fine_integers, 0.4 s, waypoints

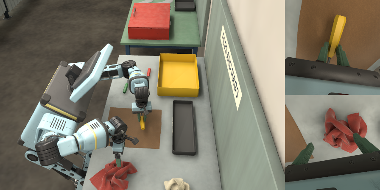R 435 -314 128, 0 0 -100, 0 -100 0, 110. L 512 -2 66, -1 0 -100, -99 -17 0, 23. Base. Camera 650 -1172 1276, -8 75 -65, 100 9 -3
43497,-31432,12814,31409,-4,0,11000,51203,-233,6640,23980,-20270,-83,2280,0,0,0

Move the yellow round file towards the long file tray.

43484,-31433,12824,31414,-5,3,11000,52093,-2836,5138,22282,-22115,-136,1010,17,-30,3
